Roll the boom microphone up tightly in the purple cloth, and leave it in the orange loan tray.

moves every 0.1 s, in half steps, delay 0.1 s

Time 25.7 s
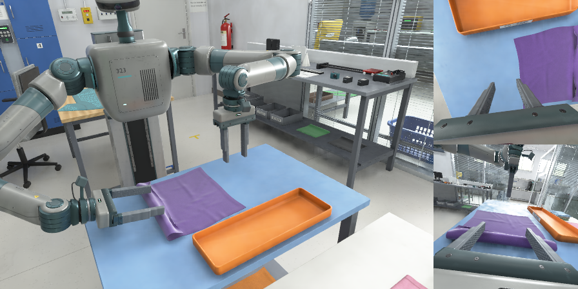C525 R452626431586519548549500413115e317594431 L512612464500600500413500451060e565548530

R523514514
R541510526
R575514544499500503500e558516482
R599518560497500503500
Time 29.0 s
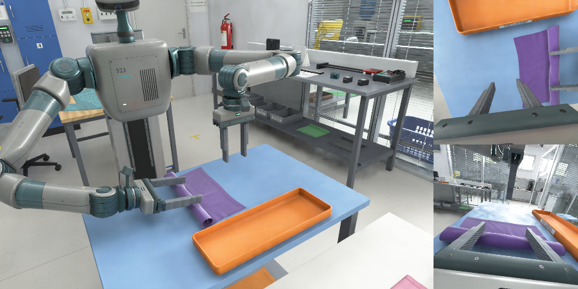C525 R481628447586520548549500413115e340600426 L512612464500600500413500451060e565548530

R622522572498500505500e625500482
R624524572498500505500
R621526570498500505500
R604524560
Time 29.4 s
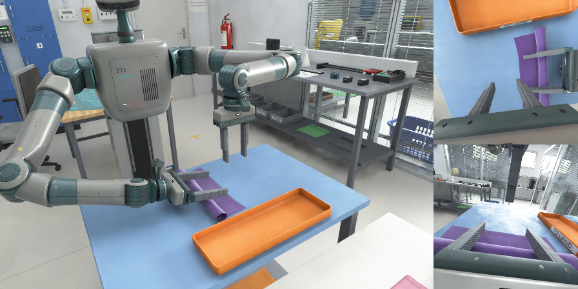C525 R501630458585523548549500413115e360600423 L512612464500600500413500451060e565548530

R582516550499502503500
R552500535
R525480518
R490468498
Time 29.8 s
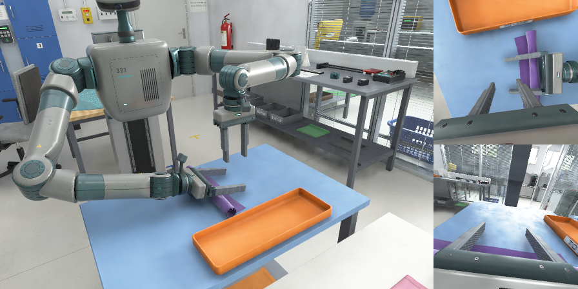C525 R512631464585525547549500413115e372597422 L512613464500600500413500451060e565548530

R458466479503500497500
R421468457502500495500
R399468447503500492500
R399470445
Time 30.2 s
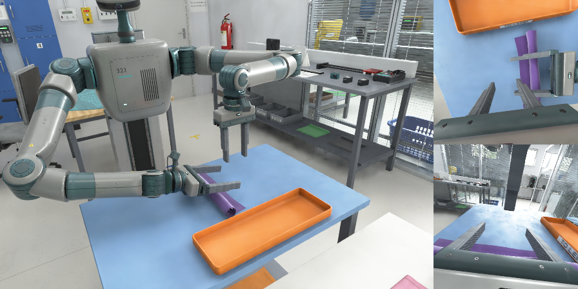C525 R502626459586522547548500412115e361597421 L512612464500600500413500451060e565547530

R413476454504498494500
R444482471
hold
hold
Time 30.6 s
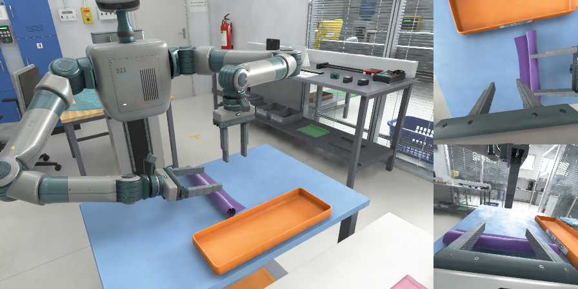C525 R491623453586520548549500413115e350598423 L512612464500600500413500451060e565548530

hold
hold
hold
hold
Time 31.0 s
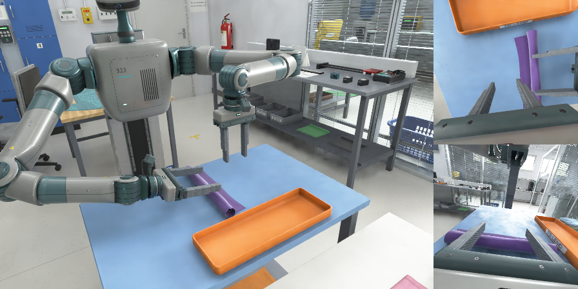C525 R491623453586519548549500413115e349598423 L512612464500600500413500451060e565548530

R498498501
hold
R496500502
hold
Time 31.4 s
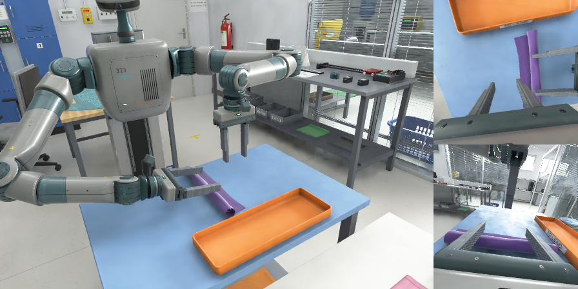C525 R491623452586519548549500413115e349599423 L512612464500600500413500451060e565548530

hold
hold
hold
hold
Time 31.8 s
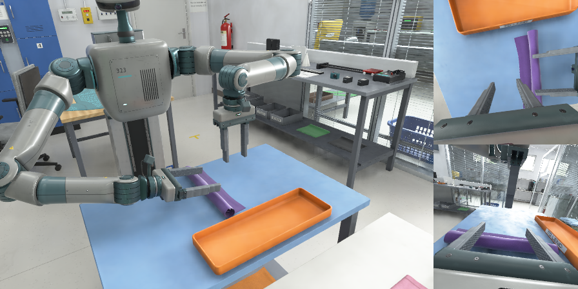C525 R491623453586519548549500413115e349599423 L512612464500600500413500451060e565548530

hold
hold
hold
hold
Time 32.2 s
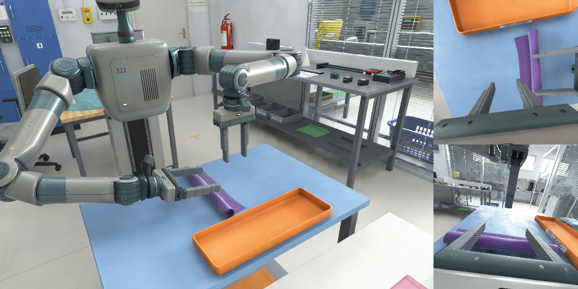C525 R491623453586519548549500413115e349599423 L512612464500600500413500451060e565548530

hold
hold
R497512499
R497526499
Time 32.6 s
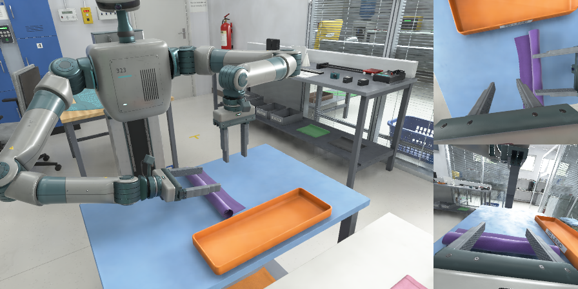C525 R491623452586519548549500413115e349599423 L512612464500600500413500451060e565548530

R510526509
R530518520498500501500e535508500
R559510536e564498492
R579512547497502503500e586494492
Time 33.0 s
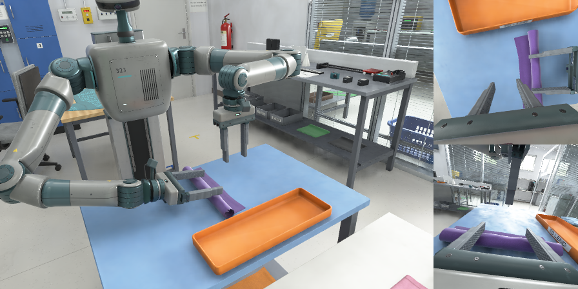C525 R495627455586519548549499413115e353601424 L512612464500600500413500451060e565548530

R593514556e602496496
R598516558498502505500
R601518559497500503500
R598516558497500503500
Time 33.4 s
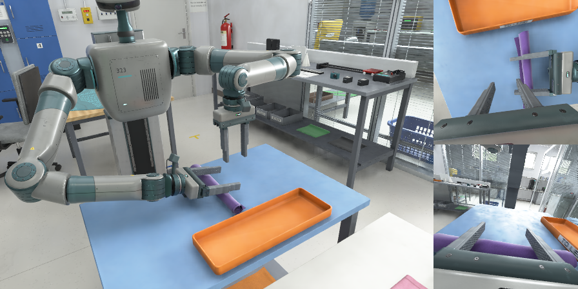C525 R511629463585521547549500413115e370599423 L512612464500600500413500451060e565548530

R584516549
R565514540
R539510525
R519504514
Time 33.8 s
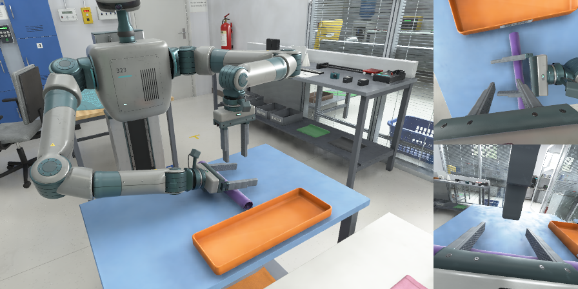C525 R522631470585523547549500413115e382598424 L512612464500600500413500451060e565548530

R508488508
R502472504499500498500
R485460495
R464458482
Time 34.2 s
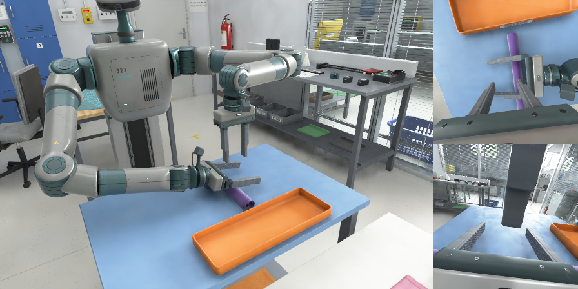C525 R524629471585523547549500413115e385597424 L512612464500600500413500451060e565548530

R434454467
R408452456
R389450453
R379454456
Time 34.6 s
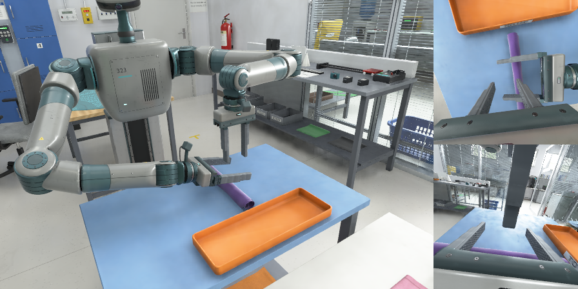C525 R511621465585523547548500412115e371589418 L512612464500600500413500451060e565548530

R376458459
R374460460 L496500500
R374462460 L487512495
R374462460e372482511 L475526487
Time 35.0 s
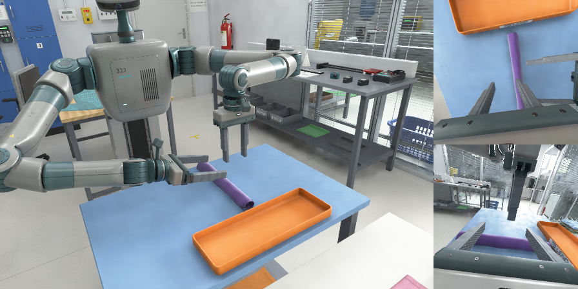C525 R491614458585523547548500412115e350585417 L511613464500600500413500451060e565548530

R374462460 L464538482
R378462463 L460542478
R395468468 L460544478
R416474475 L464540481
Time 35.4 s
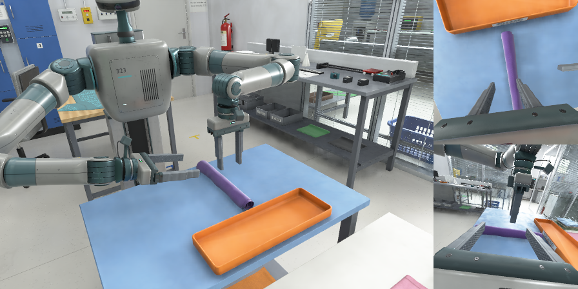C525 R473609452585523547548500412115e334582419 L506619461500600500413500451060e563551525

R449484487 L473528488
R474490494
hold
hold
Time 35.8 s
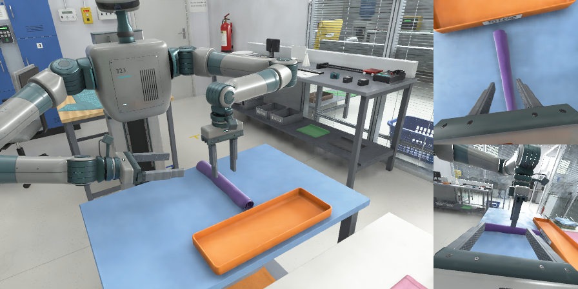C525 R464607449585523547548500412115e323581422 L502623459500600500413500451060e560554521

hold
L498514501
L498532501
L497548499500498500500
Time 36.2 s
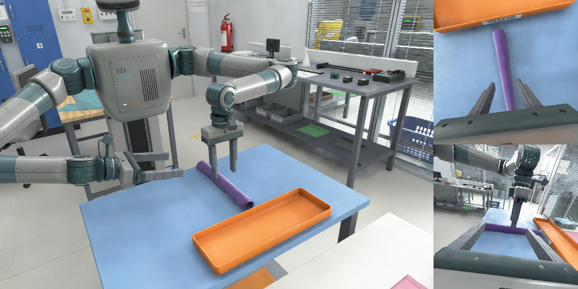C525 R464607449585523547549500413115e322581423 L502624459500600500413500451060e560554521

L496552500
L496546500
L498538501
L499524503
